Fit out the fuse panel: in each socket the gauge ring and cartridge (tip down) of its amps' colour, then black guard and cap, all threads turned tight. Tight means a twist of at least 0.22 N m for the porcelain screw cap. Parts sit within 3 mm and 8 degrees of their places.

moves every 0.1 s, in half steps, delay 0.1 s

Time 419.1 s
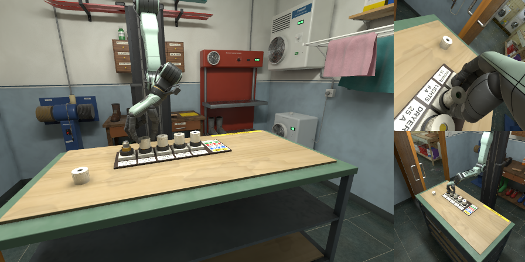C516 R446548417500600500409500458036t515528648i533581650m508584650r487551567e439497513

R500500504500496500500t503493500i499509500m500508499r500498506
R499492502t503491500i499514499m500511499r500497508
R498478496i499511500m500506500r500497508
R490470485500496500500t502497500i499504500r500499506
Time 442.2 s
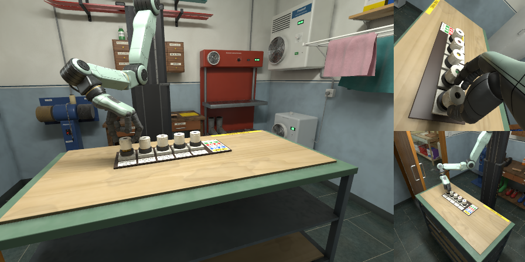C516 R430546412500600500600500502047t520523649i531589650m509589650r486548579e420489489

hold
R500500500500502500500t500503500i500497500m500497500
R500500500500504500500t500505500i500495500m500495500
R499500502500504500500t500505500m500495500
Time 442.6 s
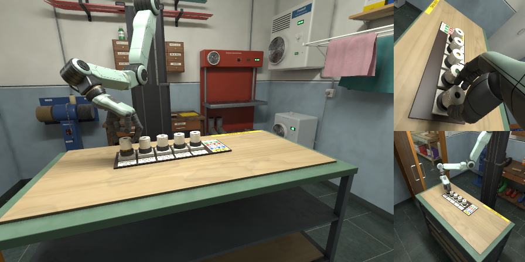C516 R430546412500600500600500502044t520525649i531587650m509588650r486548579e420489489

R499500502500504500500t500504500i500495500m500495500
R500500500500504500500t500499500i500495500m500495500
R500500500500506500500i500495500m499500500
R500500500500512500500t501507499i499498500m499497499r500500499
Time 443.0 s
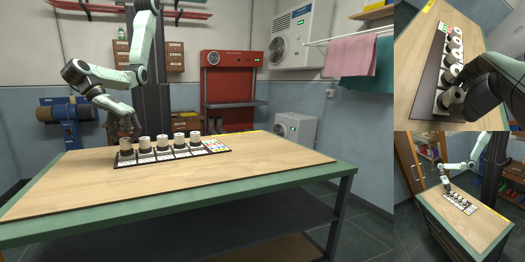C516 R430546412500600500600500498037t519526649i531582650m509583650r486548579e420490490

R500500500500524500500t501515497i499495498m499494497r500500497
R500500500500544500500t502518496i499493498m500492497r500500496
R500500500500562500500t501513497i499494498m500495498
R500500500500570500500t501514497i499493498m500493498r500500497
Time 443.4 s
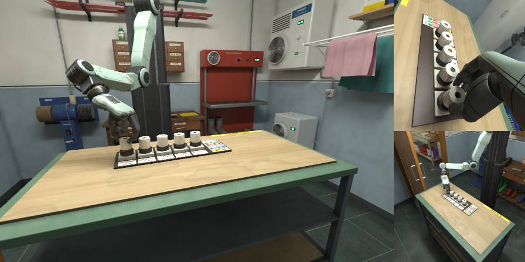C516 R429546412500600501596500473034t519529648i531582650m508582649r486548576e421492496

R502500501498572499500t502516497i498492498r500500497
R502500501497572501500t502518496i498491498m500491498r500500497
R500500500499572502500t503519496r500501497
R500500500500568500500i499491498r500501497
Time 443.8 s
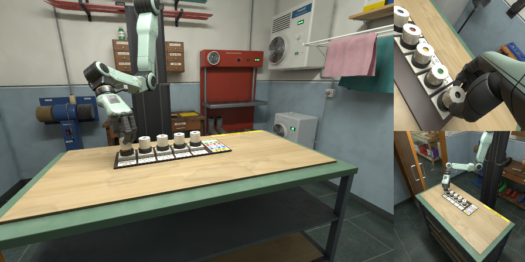C516 R429546412500600501567500426033t518529648i531581650m508582650r486548573e425497512

R500500500498564499500r500501497
R503500499499560502500
R503500499499558502500r500501498
R501500498500556500500
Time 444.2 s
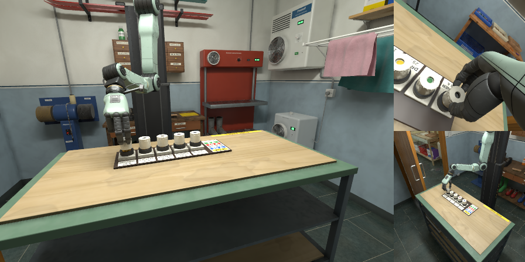C516 R430546412500600500524500403033t519529649i531581650m508581650r486549569e429499523

R501500498500554500500
R501500498499552502500r500502499
R501500498499554502500
R501500498500556500500
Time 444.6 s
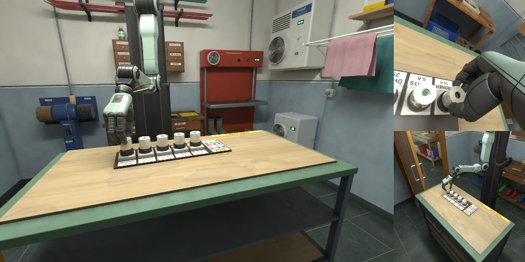C516 R429546412500600500483500401033t519529649i531581650m508581650r486551568e431500528

R501500498500556500500
R501500498502558501500
R501500498502560501500
R501500498502564501500
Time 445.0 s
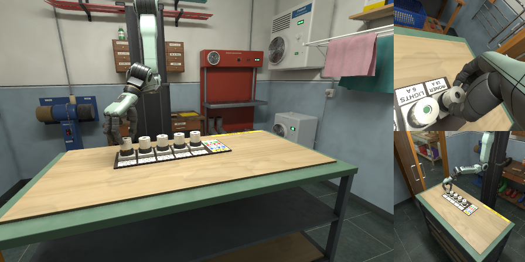C516 R430546412500600500442500418033t518529649i531581650m508581650r486552567e432499525

R501500498502570501500
R501500498502572501500
R501500498503572499500
R501500498503572499500
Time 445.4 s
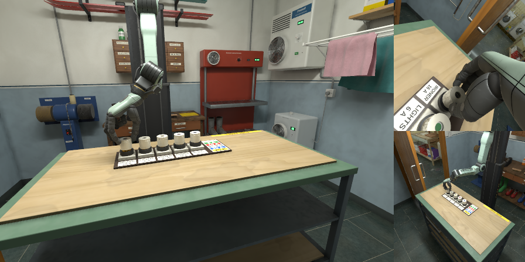C516 R430547412500600499409500459033t518529649i531581650m508581650r486552567e435498514

R501500498502574501500
R500500500503566499500
R500500500503552499500
R500498500503534499500
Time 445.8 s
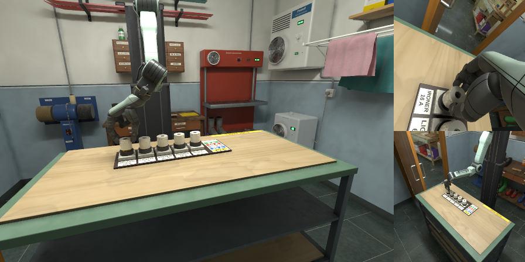C516 R430547412500600499400500509033t518529649i531581650m508582650r486552567e439494499

Rt505519496m500491497
R500500500503504499500
hold
hold
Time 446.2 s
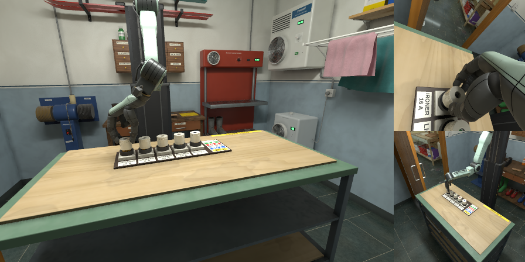C516 R430547412500600499402500519033t519529649i531581650m508581650r486552567e440492494

R501500498500498500500t502510498i499496499m500495498
R501500498500496500500t499500500i500499500m500499500
R500500500500496500500t500499500i500501500m500501500
R500500500501494498500
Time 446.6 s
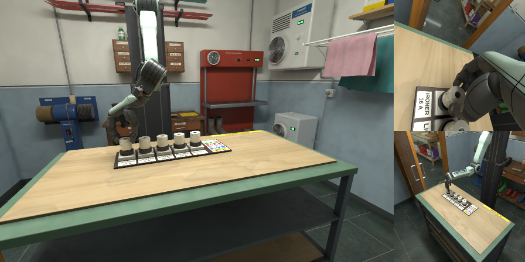C516 R430547412500600499402500518035t518528649i531582650m508582650r486552567e440492494

R501500498501492498500t501500500i500501500m500501500
R501500498500486500500t500499500i500501500m500501500
R500500500500464500500t500495500i500505500m500505500r500500501
R499500502500442500500i500506500m500507500r500498505
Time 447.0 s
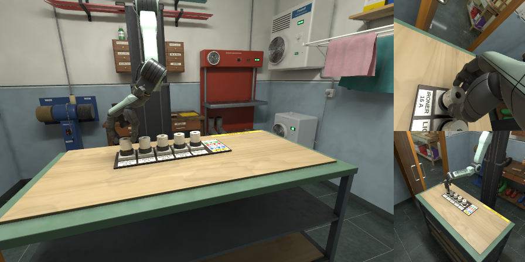C516 R430547411501600500400501507038t519526649i532584650m508584650r486552567e440492496

R499500502499434502500t501497500i499504500r500499506
R499500502499432502500m500502500r500499506
R499500502500432500500m500499500r500499506
R500500500498434499500r500498505
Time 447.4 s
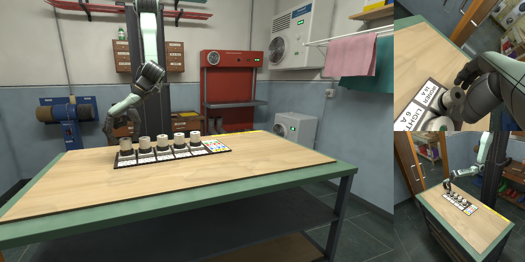C516 R430546412500600501409500458048t519523649i531589650m508590650r486550574e436497510

R500500500498434499500t500501500r500498504
R499502502498434499500
R499500502498436499500
R500500500498440499500r500500501
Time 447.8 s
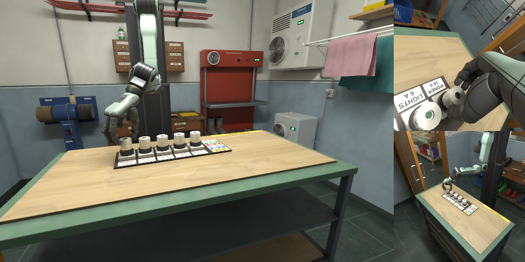C516 R430547412500600501441500419046t520523649i531589650m508589650r486548579e432499522

R500502500498442499500
R500500500498446499500
R499500502500448500500
R498500499500446500500
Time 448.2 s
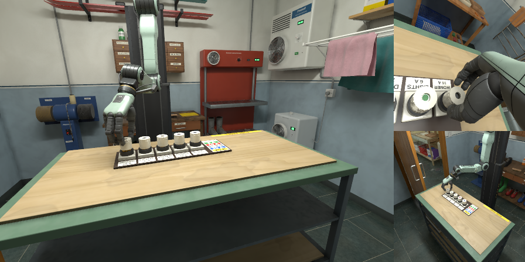C516 R430546412500600500481500402046t520523649i531589650m508589650r486548580e431500528

R498500499500446500500
R500500500501444498500
R500502500501442498500
R500500500500440500500
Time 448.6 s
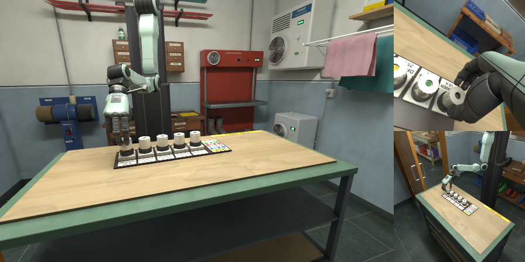C516 R430547412500600500524500403046t520523649i531589650m508589650r486548580e430499525

R500500500500438500500
R500500500500434500500
R497500501501432498500
R498500499503434499500
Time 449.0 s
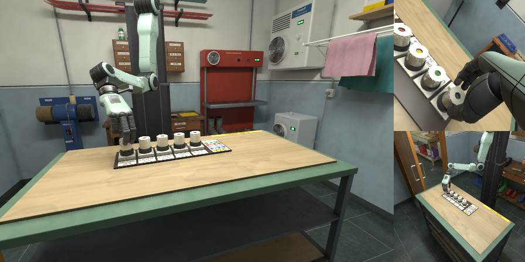C516 R430546412500600499567500426046t520523649i531589650m508589650r486548580e427498516

R500502500502434501500
R500500500502432501500
R500500500502432501500
R500500500503438499500
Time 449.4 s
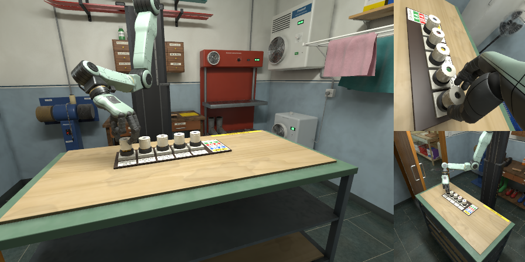C516 R430546411500600499595500469046t520523649i531589650m508589650r486548580e422494501

R500500500503450499500
R500498500502466501500
R501500503502484501500
R501500503
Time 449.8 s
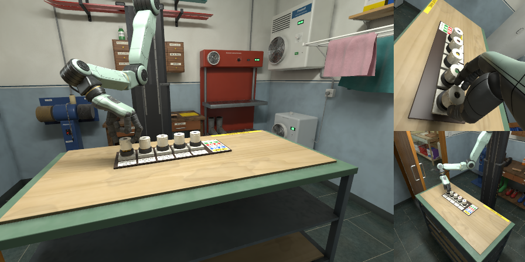C516 R430546411500600500600500502046t520523649i531589650m508589650r486548580e420490490

R500500500500500500500
hold
hold
R498500499500502500500t500504500i500497500m500496500
R500500500500504500500t500505500i500495500m500494500
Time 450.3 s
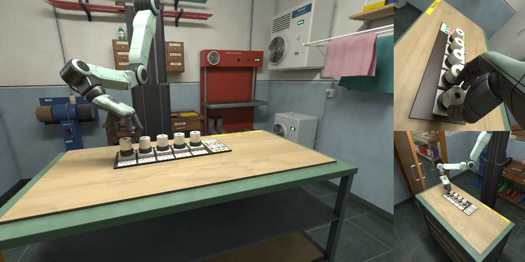C516 R430547412500600500600500503046t520523649i531589650m508589650r486548580e420489489

R500500500500504500500t500505500i500495500
R500498500500504500500t500501500i500495500m500494500
R502500501500504500500t500499500i500495500m500494500
R502500501500506500500i500500499m500498500
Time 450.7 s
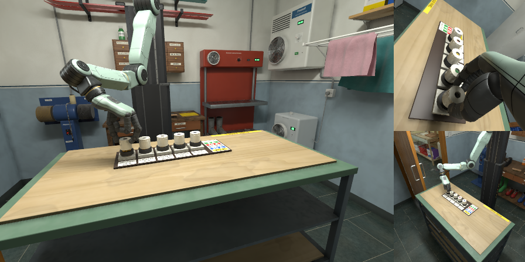C516 R430546412500600500600500500037t520527649i531584650m508583650r486548580e420490490

R499500502500512500500t501509498i500498499m500498498r500500499
R497500501500524500500t501518496i499495498m500495497r500500496
R500500500500544500500t502522495i499491498m500491496
R502500501500562500500r500500496
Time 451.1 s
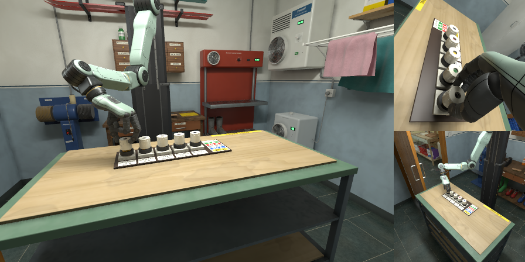C516 R430547412500600500599500489035t519528648i531582649m508582650r486548578e420491493

R502498501499570502500i499491498r500500497
R502500501499572502500r500500497
R502500501498574499500r500501497
R502500501498572499500
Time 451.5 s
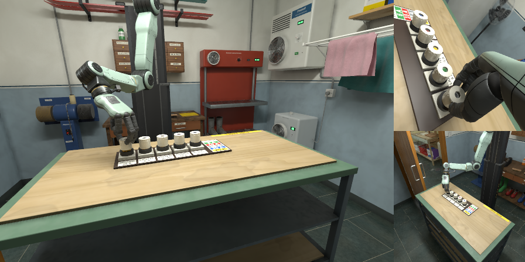C516 R429547412500600501581501442034t519529648i531582649m508581649r486548574e424496507

R502500501499568502500r500501497
R502500501499564502500
R502500501497560501500t504519495r500501497
R503500499499558502500
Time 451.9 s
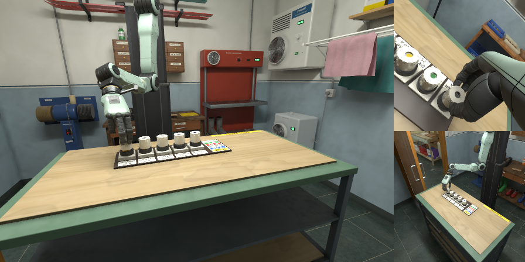C516 R429547412500600501541501409034t518529648i531582649m508581649r486550570e428499521

R503500499499556502500
R503500499500554500500r500502499
R503500499500554500500
R503500499499554502500
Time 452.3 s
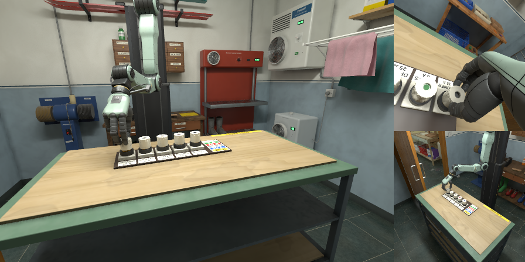C516 R429547412501600500499500400034t519529648i531582649m508581649r486551568e430500527

R503500499499554502500
R503500499500556500500
R502500497502560501500
R502500497502562501500
